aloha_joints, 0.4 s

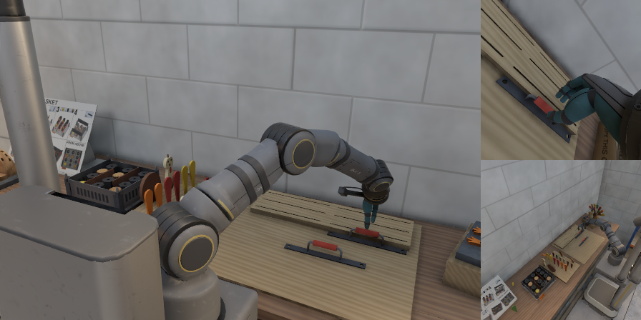R joints 28 57 -4 63 39 32 -57, 617 -254 80, 0 0 -100, 100 -3 0, 29, tips 12 18 105, 18 60 105, 3 60 105. Torso joints 582. Base. Camera -412 -326 657, 84 39 -38, 42 -91 1
[0.493, 1.000, -0.062, 1.103, 0.682, 0.552, -0.987, 0.36, 0.012, 0.018, 0.105, 0.018, 0.060, 0.105, 0.003, 0.060, 0.105, 0.582, 0.000, 0.000, 0.000]

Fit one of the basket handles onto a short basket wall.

[0.511, 1.073, -0.028, 1.084, 0.697, 0.497, -1.027, 0.23, 0.012, 0.024, 0.105, 0.018, 0.055, 0.105, 0.003, 0.056, 0.105, 0.582, 0.000, 0.000, 0.000]
